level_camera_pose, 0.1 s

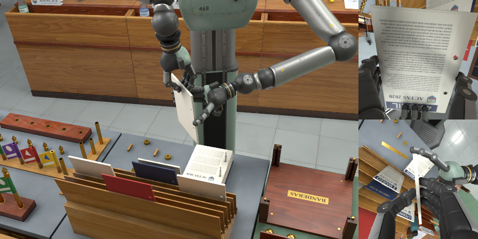R -37 734 1093, 14 99 7, 88 -16 44, 1, tips 0 -11 143, 23 8 146, 0 7 146, -23 7 146. L -30 828 1096, -90 12 -41, 41 0 -91, 126, tips 0 83 141, 23 -80 143, 0 -81 142, -23 -80 142. Base. Camera 1165, -4 62 78, 100 6 0
R491683523514599507588484544001t500500500i500500500m500500500r500500500 L492707524410512459541500409126t500500500i500500500m500500500r500500500 B500500500

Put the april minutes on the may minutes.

R491683523514599506588484544000t500504498i500496498m500494496r500496498 L493707524410512459541500409126t500481507i500510504m500509504r500510504
